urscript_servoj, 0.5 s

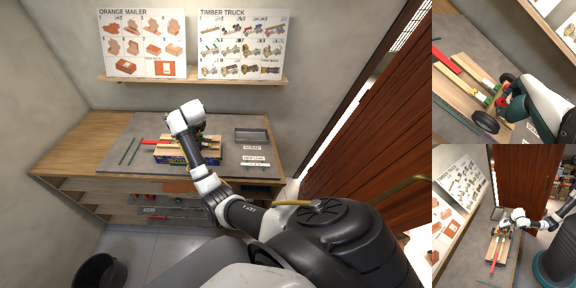R joints 34 -4 92 -20 -92 21, 571 -256 189, 0 0 -100, 89 -45 0, 9, tips 17 30 124, 15 64 125, 6 44 69, -9 40 61, -20 39 55. Torso joints 445. Base. Head -33 46. Camera 60 -46 689, 59 -37 -72, -54 -84 0
servoj([0.5870, -0.0611, 1.6100, -0.3412, -1.6056, 0.3720])
rq_move(232)
set_thumb([0.017, 0.030, 0.124])
set_index([0.015, 0.064, 0.125])
set_middle([0.006, 0.044, 0.069])
set_ring([-0.009, 0.040, 0.061])
set_little([-0.020, 0.039, 0.055])
set_torso([0.445])
set_base([0.000, 0.000, 0.0000])
set_head([-0.5673, 0.8004])

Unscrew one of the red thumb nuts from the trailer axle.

servoj([0.6536, 0.2530, 1.5821, 0.6377, -1.6971, -0.5174])
rq_move(255)
set_thumb([0.014, 0.044, 0.120])
set_index([0.017, 0.050, 0.121])
set_middle([0.007, 0.044, 0.064])
set_ring([-0.010, 0.040, 0.057])
set_little([-0.020, 0.040, 0.053])
